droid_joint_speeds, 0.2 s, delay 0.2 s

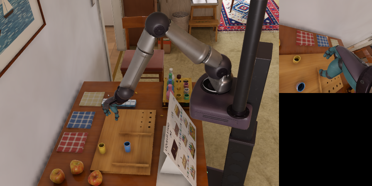R joints -30 49 -3 105 91 -24 -48, 547 168 215, 0 0 -100, 94 -35 0, 49, tips 15 15 124, 23 78 125, 6 79 125, -10 40 66, -21 39 59. Torso joints 841. Base. Camera -72 1106 1200, 34 -72 -61, -92 -38 -7

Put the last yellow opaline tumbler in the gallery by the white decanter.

[-0.08, 0.57, 0.11, -0.61, 0.11, -0.14, -0.06, 0.49, 0.000, 0.000, 0.000, 0.000, 0.000, 0.000, 0.000, 0.000, 0.000, 0.000, 0.000, 0.000, 0.000, 0.000, 0.000, 0.000, 0.000, 0.000, 0.00]
